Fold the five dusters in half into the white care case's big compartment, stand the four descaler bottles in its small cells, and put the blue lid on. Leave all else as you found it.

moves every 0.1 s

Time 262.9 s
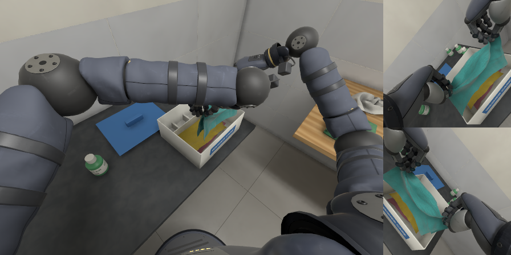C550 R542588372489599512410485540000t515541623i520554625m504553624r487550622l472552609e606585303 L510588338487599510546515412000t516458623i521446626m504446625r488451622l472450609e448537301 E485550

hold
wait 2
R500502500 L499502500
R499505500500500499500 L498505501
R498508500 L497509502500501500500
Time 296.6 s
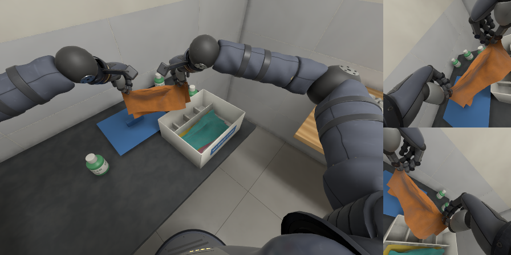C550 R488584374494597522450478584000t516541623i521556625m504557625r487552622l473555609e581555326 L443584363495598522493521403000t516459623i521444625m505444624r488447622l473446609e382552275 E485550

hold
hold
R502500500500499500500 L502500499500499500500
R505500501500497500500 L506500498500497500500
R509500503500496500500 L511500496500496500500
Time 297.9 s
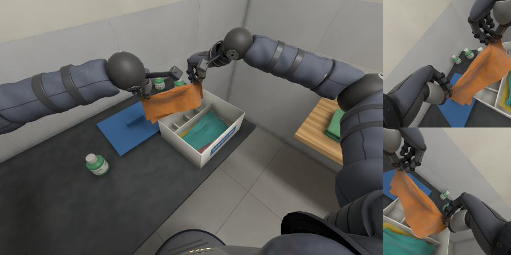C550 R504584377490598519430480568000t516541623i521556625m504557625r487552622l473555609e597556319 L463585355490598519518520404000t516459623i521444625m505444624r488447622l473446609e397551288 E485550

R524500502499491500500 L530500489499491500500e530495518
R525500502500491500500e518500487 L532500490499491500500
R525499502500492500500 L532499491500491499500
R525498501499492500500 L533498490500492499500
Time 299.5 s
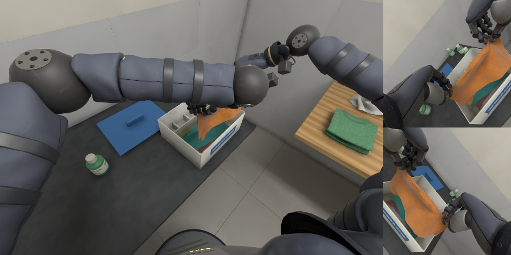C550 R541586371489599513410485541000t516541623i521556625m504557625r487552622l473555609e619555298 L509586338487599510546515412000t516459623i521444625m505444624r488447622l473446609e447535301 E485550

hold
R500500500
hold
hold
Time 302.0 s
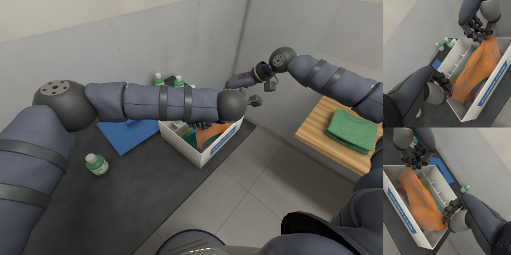C550 R540606372499600508406496533000t516541623i521556625m504557625r487552622l473555609e615560302 L509606338491600501538504408000t516459623i521444625m505444624r488447622l473446609e443549303 E485550

R500520500499498497500e497503503 L499520500497502499500e496518500
R499519500500498498500e497502503 L499519501498502499500e497523500
R497518502500498498500 L498519502498502500500e496521499
R495518504 L495518504e494521498
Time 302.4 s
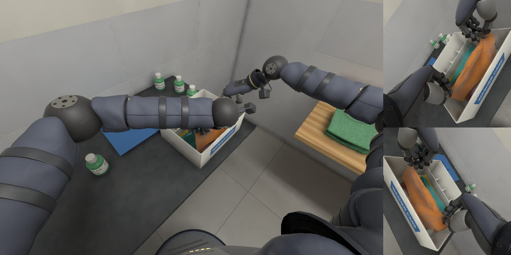C550 R539614372502600507405500530000t516541623i521556625m504557625r487552622l473555609e613561304 L508614339492600498535501406000t516459623i521444625m505444624r488447622l473446609e441557303 E485550

R494518506 L493518506499501500500e495520498
R493517507501500499500 L492517507e492519497
R492516508 L491516507e493519497
R491515509 L491515508e493519496
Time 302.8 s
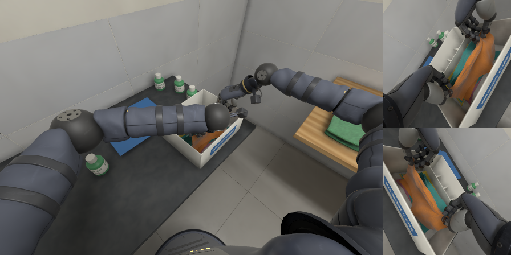C550 R536621375503600508405501530000t516541623i521556625m504557625r487552622l473555609e610564307 L505621342492600497535500406000t516459623i521444625m505444624r488447622l473446609e439565301 E485550

R490514509 L490514509e494514497
R489513510 L489513510
R488512511 L488512510
R488510511 L487511511e493511497
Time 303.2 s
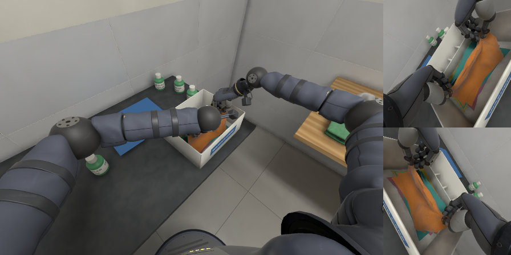C550 R532627380503600508405501530000t516541623i521556625m504557625r487552622l473555609e605567311 L500627346492600497535500406000t516459623i521444625m505444624r488447622l473446609e436570300 E485550

R488509512 L487510512e492515495
R488509512 L487508511e493512496
R488507510 L488507510
R490505508 L490505509
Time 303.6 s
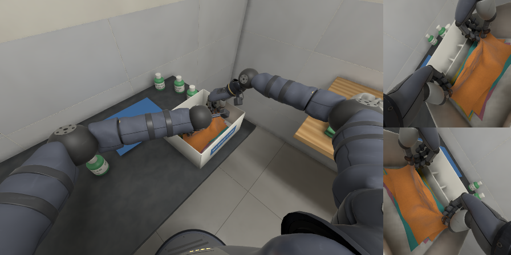C550 R527630384503600508405501530000t516541623i521556625m504557625r487552622l473555609e599570315 L495630351492600497535500406000t516459623i521444625m505444624r488447622l473446609e433575299 E485550

R493502507 L493503507
R496501505 L495502504
R497500503 L497501502
R499500501
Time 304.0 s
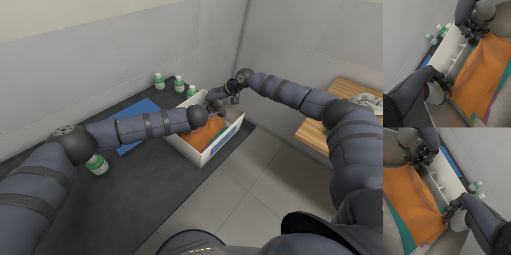C550 R525631386503600508405501530000t516541623i521556625m504557625r487552622l473555609e596571317 L493631353492600497535500406000t516459623i521444625m505444624r488447622l473446609e431575298 E485550

hold
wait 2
R499499500500499501500 L499499500
R498499501t500504499i500497499m500499500r500502500l500502500 L498498501t500497499i500502499m499500500r500498500l499497500
R498498502t499492501i500506500m500507500r500507499l499510500 L497497502500500501500t499508501i500494501m499492501r499489500l500493500
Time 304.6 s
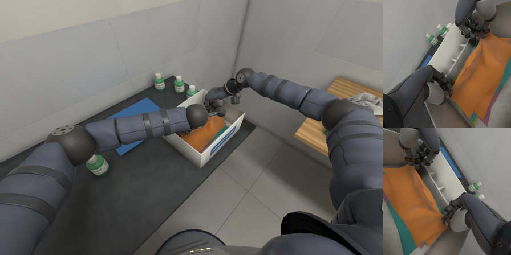C550 R525631386502600508404500530000t516541623i521556625m504557625r487552622l473555609e595571317 L493631353492600497535500406000t516459623i521444625m505444624r488447622l473445609e431575298 E485550

R498497502t499485501i500512500m500511500r500512500l500511500 L497497502t499515502i500489501m500488501r500490500l500487500
R498496501t499483501i500512500m500511500r500510500 L499497501t499516502i500488501m500489501r500487500l500490500
R499496501t499489501r500509500l500509500 L500496500t499510501i500493500l500492500
R499493501r500507500l500506500 L499492500l500495500
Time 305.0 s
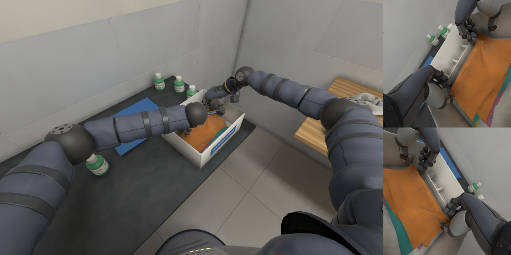C550 R524629387502600508404500529027t515526624i521568625m504568625r487564622l472566609e595571317 L492629354491600497535500406027t515474624i521432625m504432625r488433622l473433609e431574299 E485550

R498488501r500505500 L498487501t500501500r500498500
R498481501t500501500 L499481501
R499476500 L500476500
R500470500500501501500 L500470500501499500500e497484503
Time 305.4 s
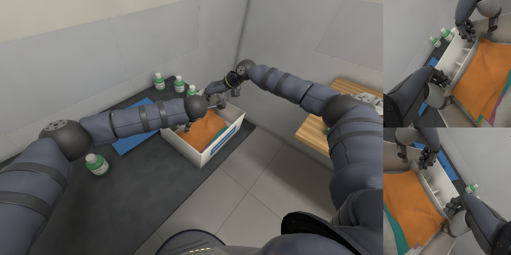C550 R523622388502600508404500529029t515525624i521569625m504569625r487569622l472571609e595568318 L492622354491600497535500406028t515475624i521432625m504432625r488431622l473430609e430571299 E485550

R501467501499502502500 L499467499502498499500e496482503
R501467502500503503500 L498468500503496500500
R498471503500504504500 L497471501504496501500
R496477504500504504500 L496477502504497501500
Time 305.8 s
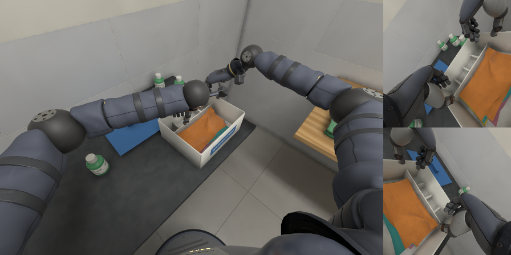C550 R523609389499600508406496534028t515526624i521569625m504569625r487569622l472571609e597564318 L491609354491600501539504408028t515475624i521432625m504432625r488431622l473430609e429564301 E485550

R496483505500503503500e499492502 L495483504503498500500
R497491503 L496492503
L498497501500499500500
hold
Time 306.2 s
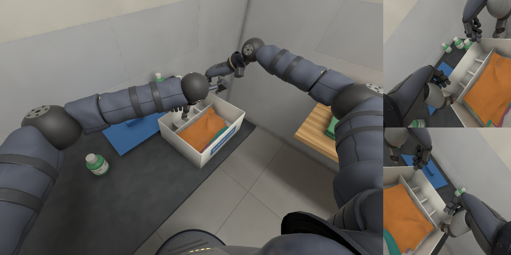C550 R522604390496600508407493536028t515526624i521569625m504569625r487569622l472571609e597562318 L489604355491600503541507409028t515475624i521432625m504432625r488431622l473430609e429562301 E485550

hold
hold
hold
R496498498500502501500t500499500i500501500m500501500r500501500l500501500 L495498500501501500500t500501500i500499500m500499500r500499500l500499500
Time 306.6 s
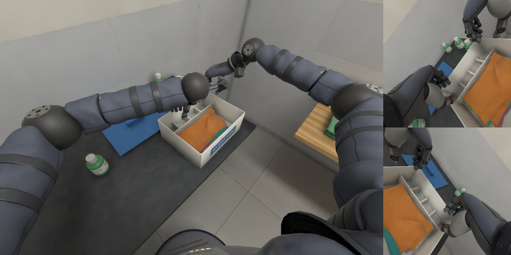C550 R522604390496600508407493536028t515526624i521569625m504569625r487569622l472571609e596562318 L489604355491600503541507409028t515475624i521432625m504432625r488431622l473430609e429562301 E485550

R492496497500504501500t500497500i500503500m500503500r500503500l500503500 L489496500501502500500t500503500i500497500m500497500r500497500l500496500
R488494495500506501500 L482494500501503499500r500497500
R484492493500508502500t500495500i500504500m500504500r500504500l500505500 L476493501502504499500t500503500i500496500m500496500r500496500l500496500
R479491492500511502500t500496500i500503500m500503500r500504500l500504500 L469492502503505500500t500504500i500496500m500496500r500496500l500497500e468495491
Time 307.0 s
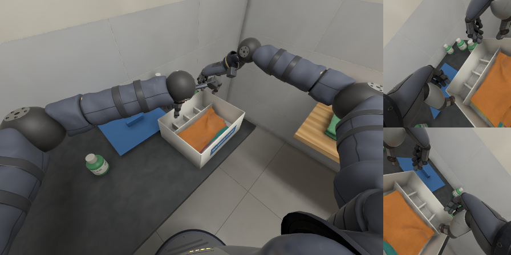C550 R517602388495599509410492544034t515523624i521572625m504572625r487572622l472574609e597561318 L482602356492600506538508408034t515478624i521429625m504429625r488428622l473426609e421561299 E485550

R476490491500513502500t500495500i500504500m500504500r500504500l500504500 L465491502503507500500l500497500e461492487
R473491489500514502500t500495500i500504500m500504500r500504500l500504500 L463492502502507499500t500505500i500496500m500496500r500496500l500496500
R472493488500514502500i500504500m500504500r500503500l500504500 L462494502501507499500
R472496488500514502500t501496500i500504500m500504500r500504500l500504500 L463497503501508499500t500505500i500495500m500495500r500495500l500495500
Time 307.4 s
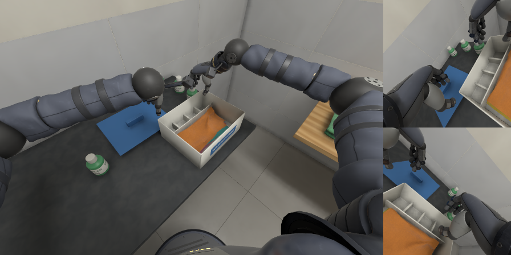C550 R505598383494599510423489562046t514517624i521577625m504577625r487577622l472580609e594558320 L465598357494599510527511404044t515483624i521424625m504424626r488423622l473421610e405559293 E485550

R472498489500514502500t501496500i500504500m500504500r500504500l500504500 L463499503501508499500i500497500m500497500r500497500l500497500
R471500488499514501500t500495500i500504500m500504500r500505500l500504500e482496510 L463499503501508499500t500505500i500495500m500495500r500495500l500495500
R471500488499514501500i500503500m500503500 L463500504500508499500i500497500m500497500r500497500l500497500
R470500487499514501500t500496500i500504500m500504500r500504500l500504500 L462501504500508499500t500505500i500495500m500495500r500495500l500496500e473498477
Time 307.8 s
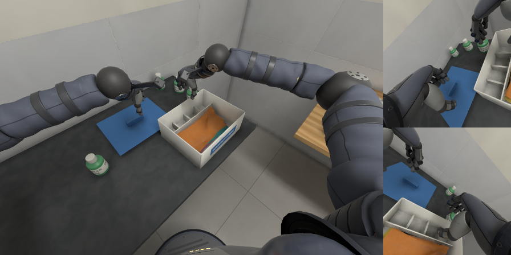C550 R493598378494599511437488577055t515512624i521582625m504582625r487583622l472584609e587557324 L450598359496599511515512402054t514488624i521419625m504419626r487418622l473416610e391560283 E485550

R470501487500514501500t500497500 L462501504500509499500i500497500m500497500r500497500e473496475
R470501487500514501500t500496500i500504500m500504500r500504500l501504500 L463501505501509499500t501504500i500496500m500496500r500496500l500498500
R470501486499514501500i500503500m500503500 L464502505501509499500i500497500m500497500r500497500l500497500
R472501488499512500500t500497500i500503500m500503500r500503500l500502500 L468502504500508500500t500503500i500497500m500497500r500497500
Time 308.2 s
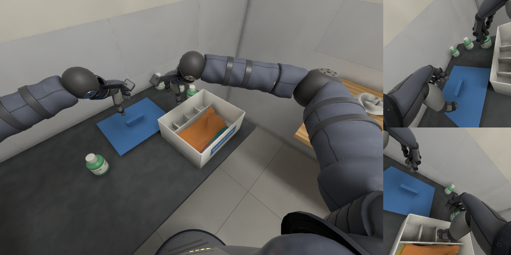C550 R480598373495599511454488588063t515508624i521586625m504586625r487587622l473589609e575558328 L434599361499599512502512401062t515492624i521414625m504414626r487414622l473412609e380559273 E485550

R477502490500510500500i500502500m500502500r500502500l500501500 L473501504500506500500t500503500i500497500m500497500r500497500l500498499
R484502493500508500500t500498500 L481501503500505500500i500498500m500498500r500498500l500499500
R489501495500505500500 L487501502500504500500
R494500497500503500500 L494500501
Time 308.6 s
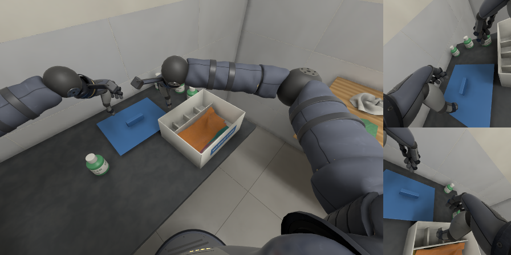C550 R473599370496599511463488592066t515506624i521587625m504587625r487588622l472590609e566559330 L427599362500599512495512401067t515494624i521412625m504412626r487412622l473410609e377560268 E485550

hold
hold
hold
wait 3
L501500500
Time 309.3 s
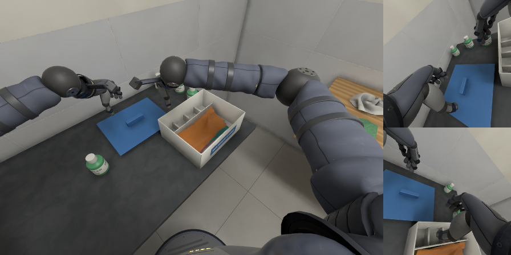C550 R473599370496599511464488592067t515506624i521587625m504587625r487588622l472590609e565559331 L427599362500599512495512401067t515494624i521412625m504412626r487412622l473410609e376560268 E485550

hold
hold
hold
B500500502
B500500509
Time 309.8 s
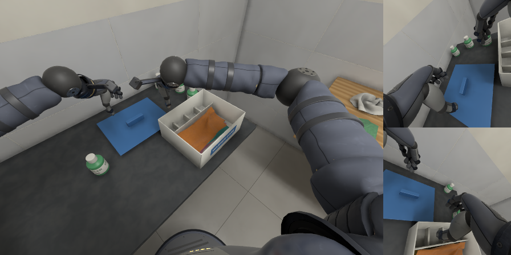C550 R473599370496599511464488592067t515506624i521587625m504587625r487588622l472590609e565559330 L427599362500599512495512401067t515494624i521412625m504412626r487412622l473410609e376560268 E485550

B500500520
L499500499 B500500531
R498500499 B500500541
R498500499 L497500499 B500500550
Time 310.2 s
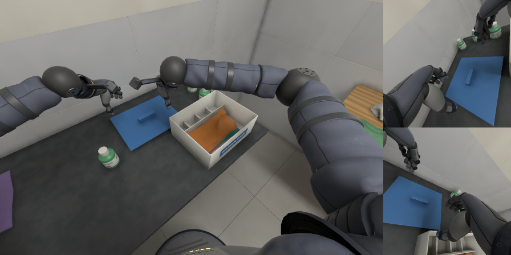C550 R473599370496599511464488592067t515506624i521587625m504587625r487588622l472590609e567559329 L427600362500599512495512401067t515494624i521412625m504412626r487412622l473410609e377560270 E485550

R498500499500499500500 L498500499 B500500558
B500500565
B500500571
B500500576
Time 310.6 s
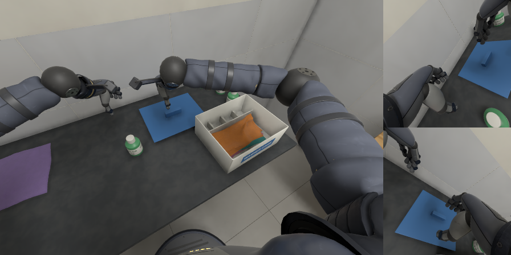C550 R473599370496599511463488592067t515506624i521587625m504587625r487588622l472590609e568559329 L426600362500599512495512401067t515494624i521412625m504412626r487412622l473410609e377560271 E485550

L499500499 B500500579
B500500581
B500500582
R500499500 B500500581
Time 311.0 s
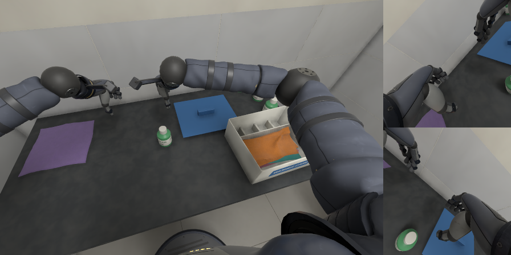C550 R473599370496599511463488592067t515506624i521587625m504587625r487588622l472590609e568559329 L426600362500599512495512401067t515494624i521412625m504412626r487412622l473410609e378560271 E485550

B500500579
B500500575
B500500570
B500500564
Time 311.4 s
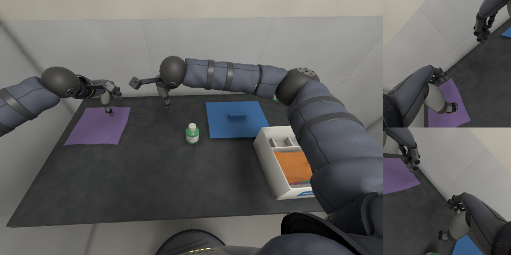C550 R473599370496599511463488592067t515506624i521587625m504587625r487588622l472590609e567559329 L426600362500599512495512401067t515494624i521412625m504412626r487412622l473410609e377560270 E485550

B500500556
L502499500 B500500548
B500500539
R502500500 B500500529
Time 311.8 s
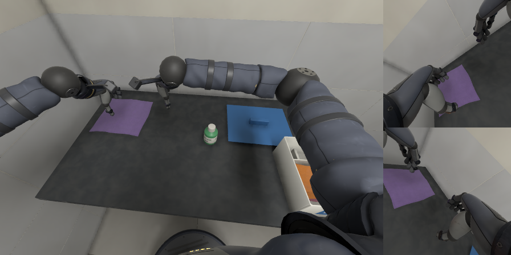C550 R473599370496599511463488592067t515506624i521587625m504587625r487588622l472590609e565559331 L427600362500599512495512401067t515494624i521412625m504412626r487412622l473410609e376560267 E485550

B500500518
R502500500 L502500501 B500500508
R502500500
hold
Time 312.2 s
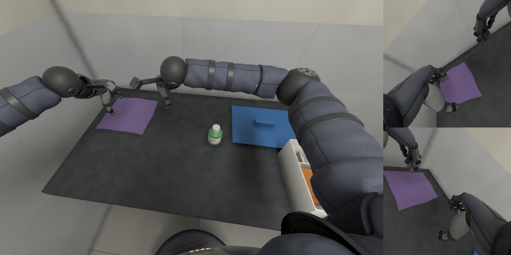C550 R473599370496599511463488592067t515506624i521587625m504587625r487588622l472590609e565559331 L427600362500599512495512401067t515494624i521412625m504412626r487412622l473410609e376560268 E485550

R501500500500501500500
hold
hold
hold
hold
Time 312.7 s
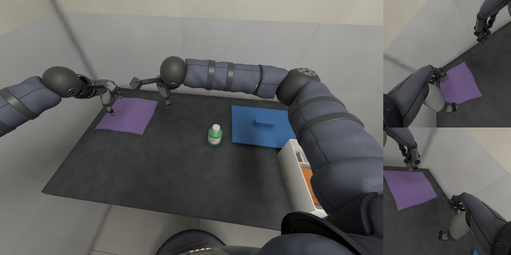C550 R473599370496599511464488592067t515506624i521587625m504587625r487588622l472590609e565559331 L427600362500599512495512401067t515494624i521412625m504412626r487412622l473410609e376560268 E485550

R497503499500501500500 L496503500
R492507498500502500500 L491507500
R486512496499503500500 L485512500499501499500
R482516496499504500500 L482516500
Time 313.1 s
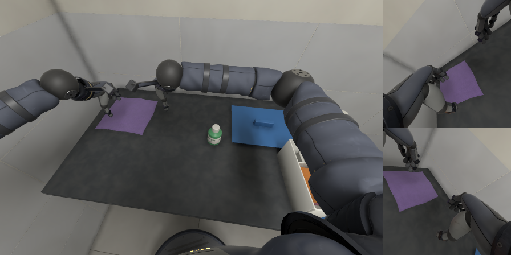C550 R470602369496599511466489593067t515506624i521587625m504587625r487588622l472590609e561560331 L423602362500599512495512401067t515494624i521412625m504412626r487412622l473410609e375561266 E485550

R478521495499505500500 L477520501499502499500
R475524494498506500500 L473523502498503500500
R473526494498506501500 L472525502498503500500
R473527494498507501500 L472526503498503499500
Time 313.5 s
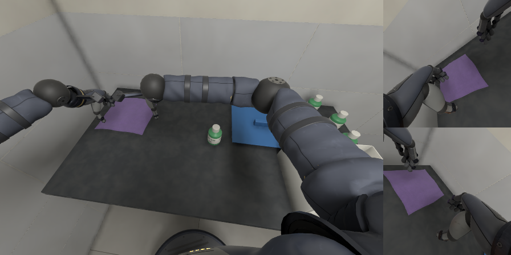C550 R460612367497600508474491596067t515506624i521587625m504587625r487588622l472590609e549566331 L413612363501600509491509401067t515494624i521412625m504412626r487412622l473410609e374564262 E485550

R474527494498507500500e467511495 L473527503497504499500
R474526495497507500500 L474526504497504499500
R474526495497507501500 L475526504497504500500
R474527495497508501500 L475526505497504500500
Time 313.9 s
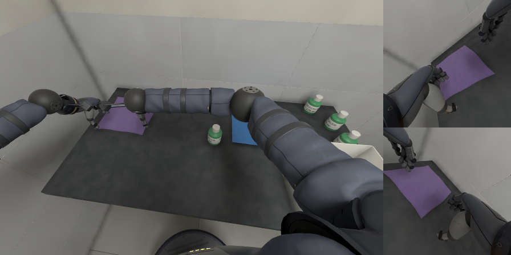C550 R449623364497600504485495599067t515506624i521587625m504587625r487588622l472590609e535571328 L402623364503600505485505401067t515494624i521412625m504412626r487412622l473410609e374568262 E485550

R473526495497508501500 L475526506497505499500
R473525496497509501500 L474525508497506499500
R473525496497509502500 L474525509496507500500
R475525496497509502500 L476525509496507500500
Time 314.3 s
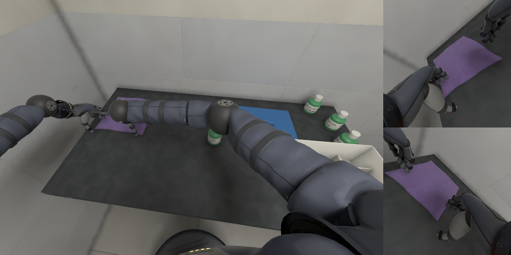C550 R437634362496600500497500600067t515506624i521587625m504587625r487588622l472590609e519577321 L391634367505600499477500403067t515494624i521412625m504412626r487412622l473410609e379573267 E485550

R482525497497506501500 L484525507497505500500
R490523499498504501500 L491523504498503500500
R497518500499502501500 L497519501498501501500
R500513500e496503496 L500513501
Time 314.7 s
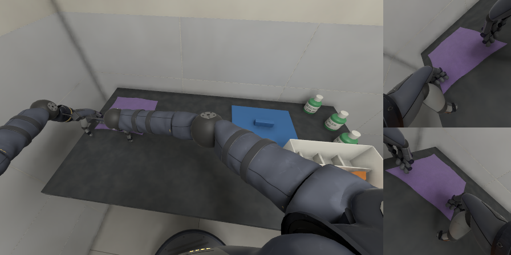C550 R432644362494600496504504600067t515506624i521587625m504587625r487588622l472590609e510581314 L386644369505600494472496404067t515494624i521412625m504412626r487412622l473410609e386578273 E485550

R501507500e499500499 L500507500
R501502500500500500500
hold
hold
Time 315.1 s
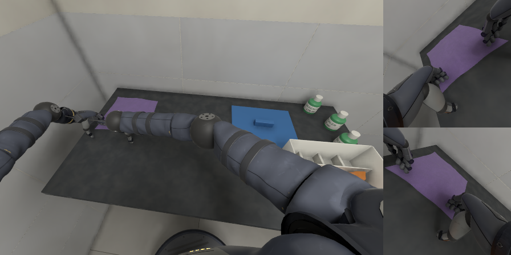C550 R432646361494600496504504600067t515506624i521587625m504587625r487588622l472590609e510581314 L386646369504600494472496404067t515494624i521412625m504412626r487412622l473410609e387579274 E485550

hold
hold
hold
L499499500
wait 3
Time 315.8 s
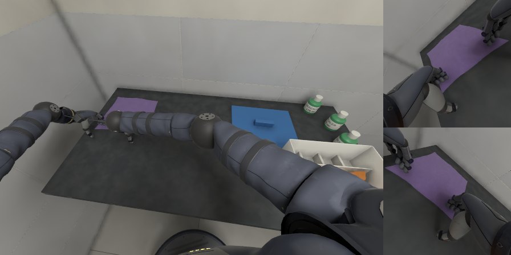C550 R432646362494600496504504600067t515506624i521587625m504587625r487588622l472590609e510581314 L385646369504600494472496404067t515494624i521412625m504412626r487412622l473410609e387578274 E485550

R500501500 L501501500500501500500
R499503501 L502505500
R499504500499500500500 L502506500
R500501500 L501505500
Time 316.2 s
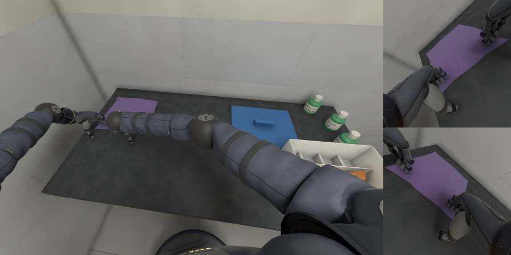C550 R432647362494600496504504600067t515506624i521587625m504587625r487588622l472590609e509581313 L386647369504600495472496404067t515494624i521412625m504413625r487412622l473410609e387579274 E485550

R500500499 L501504498
R500501497 L501504496
R501502494500499500500 L501504493
R502502491 L502503489499499500500m501500501
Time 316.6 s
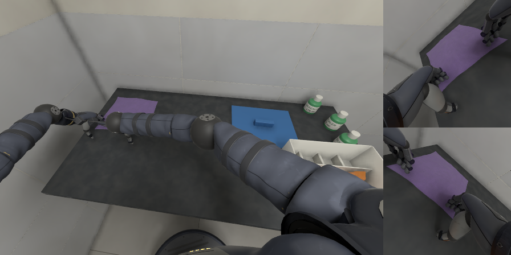C550 R432647360494600496503504600068t515506624i521587625m504591625r487588622l472590609e510582314 L386647368504600496472497404069t515494624i521412625m503409625r487412622l473410609e386579272 E485550

R502501488 L503503484
R502501484499499500500 L503503481498499500500m502504500
R502502482499498500500m500496500 L502503479m502506500
R503502481 L502503477498499500500m502507500
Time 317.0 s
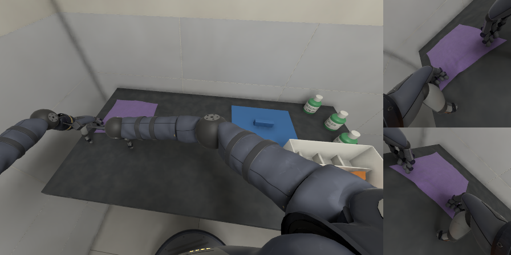C550 R433647354494600496502504600068t515506624i521587625m504591625r487588622l472590609e513583315 L387647361504600495474497404069t515494624i521412625m504408625r487412622l473410609e380579265 E485550

R503501480499499500500m500495501 L502503475499498500500m501508500
R504501478499498500500m500494501 L503503474
R504502478 L503503474499498499500m500507500
R503502478499498500500m500494500 L503503474
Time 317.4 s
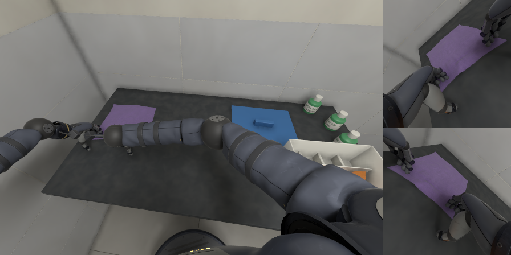C550 R434647346494600496499504600068t515506624i521587625m504590626r487588622l472590609e517585316 L388647351505600496477497403067t515494624i521412625m505412625r487412622l473410609e373578255 E485550

R503502478499498500500m500494500 L502503474498498500500m500506500
R503502477499498500500 L502503474
R504502478499498500500 L503503474498498500500m499505500
R503502479m500495499 L503503474
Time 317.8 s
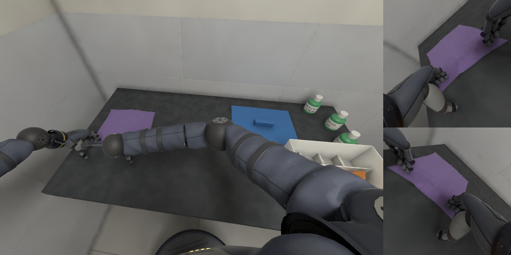C550 R435647338494600496497504600067t515506624i521587625m504588626r487588622l472590609e520588316 L389647343504600496479497402067t515494624i521412625m505413625r487412622l473410609e369576246 E485550

R503502481499499500500 L502503476499499500500
R502502482499499500500 L502503479499499500500
R502501485499499500500 L502502482
R502501488499499500500 L502503484498499499500
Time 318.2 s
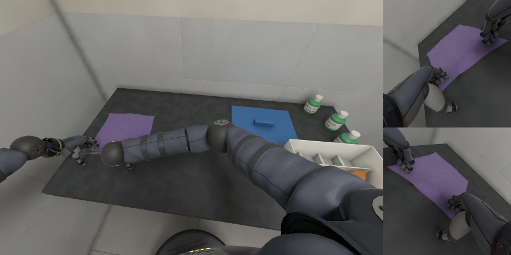C550 R436647331494600496495504600066t515506624i521587625m504586625r487588622l472590609e521589316 L390647335504600496480497402067t515494624i521412625m504413625r487412622l473410609e366574239 E485550

R502502491m499497500 L501503488m501503500
R501502494 L501503491499499500500
R500501496m499498500 L501503494
Rm500498501
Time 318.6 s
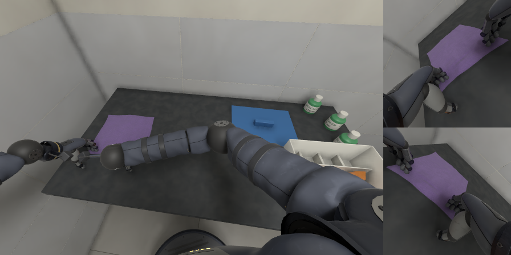C550 R437647328494600496495504600066t515506624i521587625m504587625r487588622l472590609e521590316 L390647331505600496481497402067t515494624i521412625m504413625r487412622l473410609e365574236 E485550

Rm500498501
hold
R500502499 Lm500503500
R500500500m500498500 L500501499
R500497501 L500498500
R500494504500500499500m500498500 L501494504498501500500
